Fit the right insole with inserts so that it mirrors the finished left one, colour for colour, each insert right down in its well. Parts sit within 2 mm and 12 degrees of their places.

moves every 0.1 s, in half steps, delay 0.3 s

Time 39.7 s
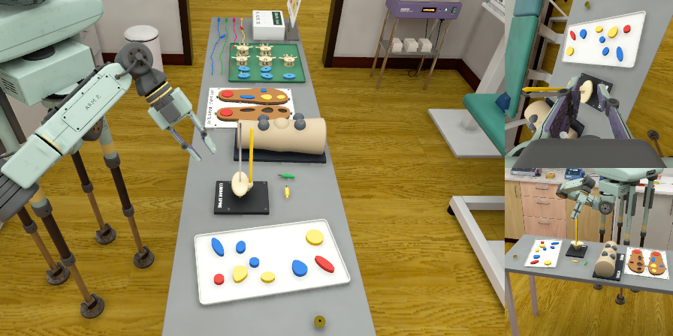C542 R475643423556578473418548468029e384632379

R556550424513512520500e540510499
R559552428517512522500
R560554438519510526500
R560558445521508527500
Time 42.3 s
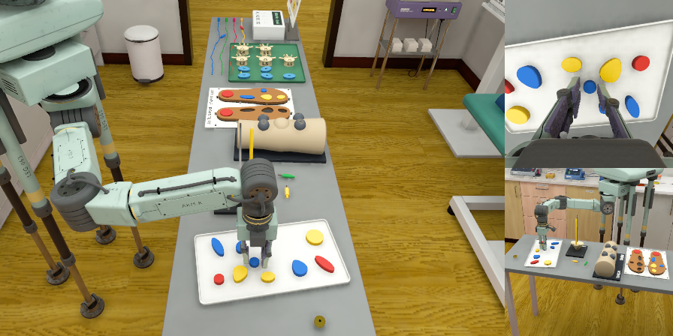C542 R507687382501600500400501496029e418643383

R500500500500500500490
hold
hold
hold
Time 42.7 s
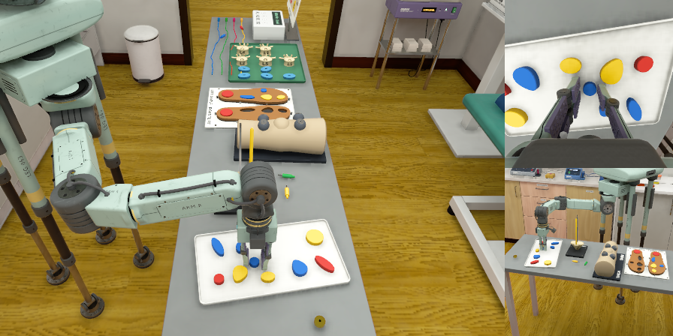C542 R507689382501600500400501496029e417644383

hold
R500500500500500500495
hold
hold
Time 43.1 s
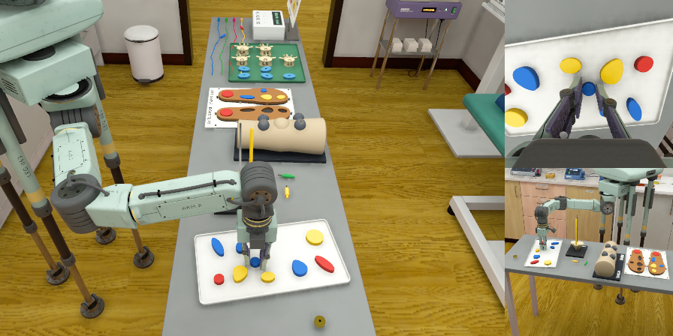C542 R507689382501600500400501496023e417644383

R497490501497500498500
R494480501494500494500
R486466503491500488500e464478490
R477456507488498481500
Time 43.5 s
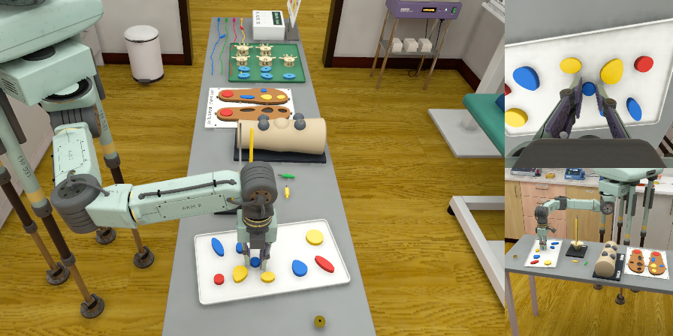C542 R507689382501600500400501496022e417644383

R464440516484498476500
R456432525482498472500
R451430533479496473500
R448430543477496472500e416472495
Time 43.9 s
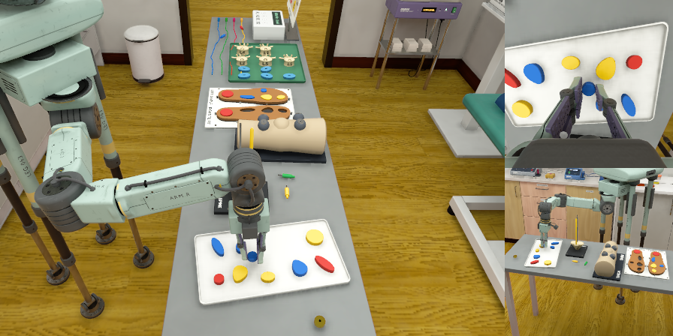C542 R504682382510599493401509496022e410640381

R447430554479494473500e423474499
R448434562484494476500e437478503
R451438571488492478500e447480505
R454442578489492479500e461480506
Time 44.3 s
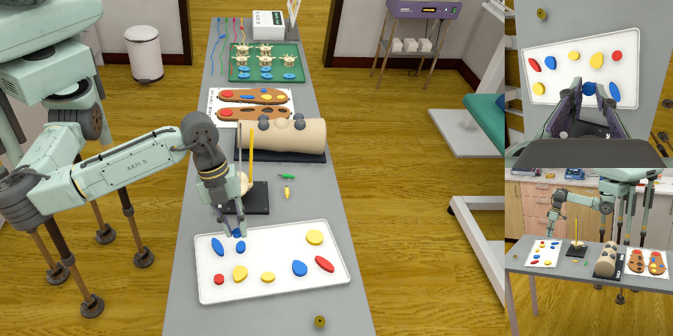C542 R493666390531592477405530490022e391635378

R460450583492492483500e480480506
R465454591497490486500e494480506
R471460597502488489500e507478507
R475464602505486491500e521474508
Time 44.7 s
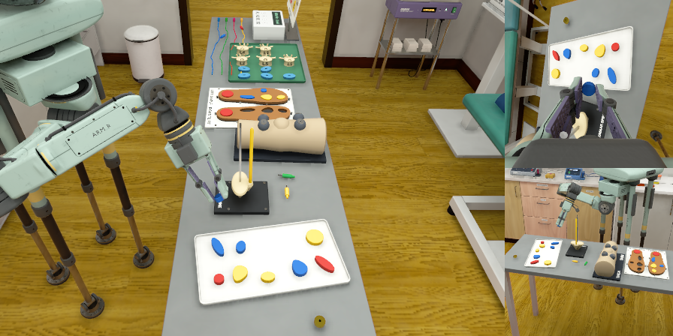C542 R482653405549582469413545481022e379631379

R482470604509486496500e534472507
R489474606513486498500
R495480610515484498500
R500484610517482499500
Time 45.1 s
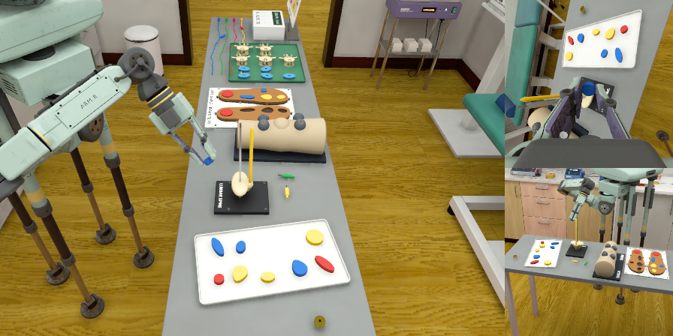C542 R475643426559576473419553473022e379625381

R504488611516482501500
R509492614517482499500e566468522
R516496611517484499500e572472524
R521500610517484499500e600496524
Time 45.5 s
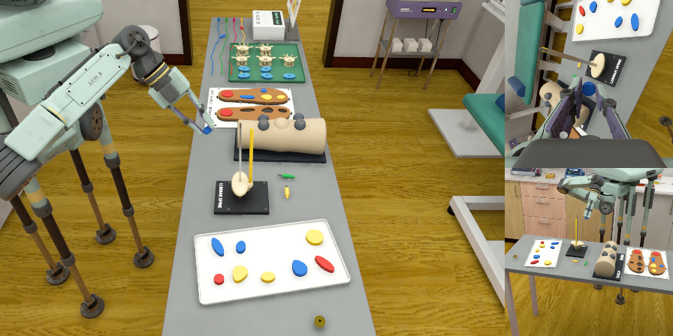C542 R473639449562577487424557470022e390619383

R526504610516484501500e611508529
R531510606515484502500e615518538
R535514606512484503500e612514548
R541518601510486504500e613524556
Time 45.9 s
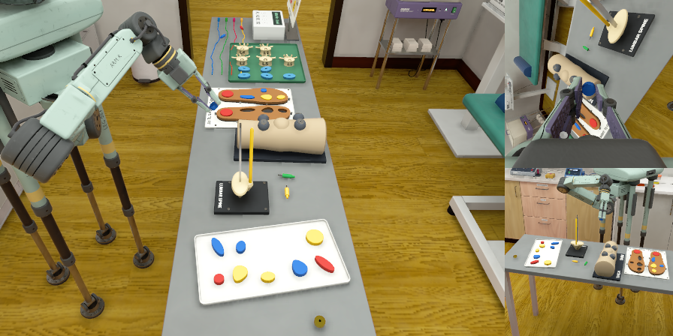C542 R476638473564577503428561468022e408614389

R546522597506488509500e604518564
R552528591503488514500e588510571
R558534585499490516500e593526578
R564540579495490520500e590532586
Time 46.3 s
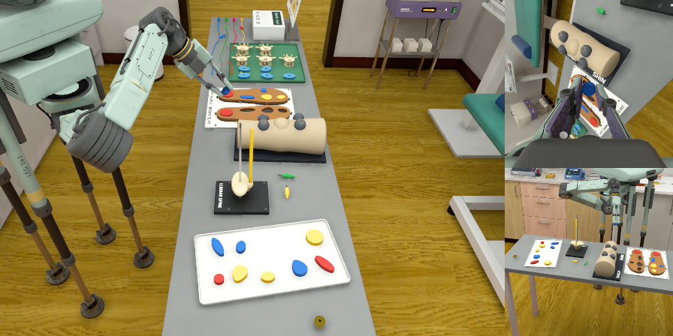C542 R483641496560578517430562465022e433617400

R568550568491492523500e571520584
R570556555489494526500
R569562540485494528500
R568572528483494532500
